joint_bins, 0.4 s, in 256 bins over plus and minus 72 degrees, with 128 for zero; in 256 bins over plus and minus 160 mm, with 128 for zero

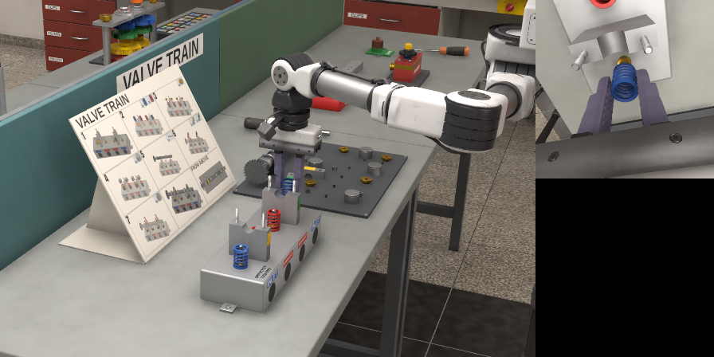R joints -88 95 87 114 -96 -90 66, 626 232 984, 0 -1 -100, 100 -3 0, 25. Torso joints 690. Base. Camera 146 1753 1671, 30 -87 -39, -94 -34 3

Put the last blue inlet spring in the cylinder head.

128 126 133 129 132 131 128 0 127 128 128 128
